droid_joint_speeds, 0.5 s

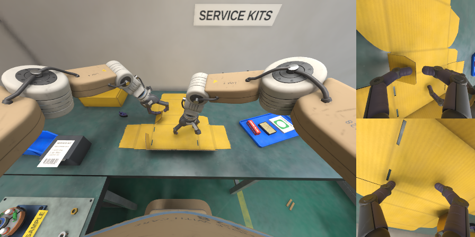R joints 97 -6 -116 67 -58 5 51, 479 -36 818, 20 9 -98, -41 91 0, 86, tips 0 -53 146, 0 50 145. L joints 93 9 -114 48 -43 30 -125, 567 87 855, 15 -48 -87, 0 -88 48, 18, tips 0 21 130, 0 -14 130. Torso joints 459. Base. Head 0 48. Camera 103 1 1327, 67 0 -75, 0 -100 0

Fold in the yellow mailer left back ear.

[0.00, 0.00, 0.00, 0.00, 0.00, 0.00, 0.00, 0.31, 0.000, 0.000, 0.000, 0.000, 0.000, 0.000, -0.13, -0.09, 0.02, -0.01, 0.11, -0.21, 0.05, 0.79, 0.000, 0.000, 0.000, 0.000, -0.008, 0.001, 0.000, 0.000, 0.000, 0.000, 0.00, 0.00]
